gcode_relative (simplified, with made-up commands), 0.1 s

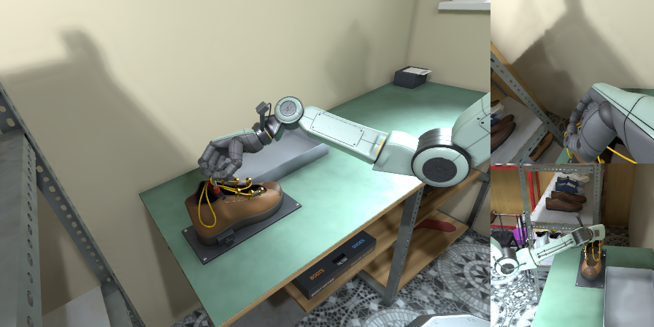R 774 192 199, 4 86 -50, 99 -8 -6, 0, tips 22 45 129, 25 65 131, 8 52 89, -14 49 80. Base. Camera 352 628 622, 48 -68 -55, -85 -50 -13

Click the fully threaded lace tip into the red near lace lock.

M100 (thumb) 0.0 1.4 0.1
M100 (index) 0.5 -1.3 -0.4
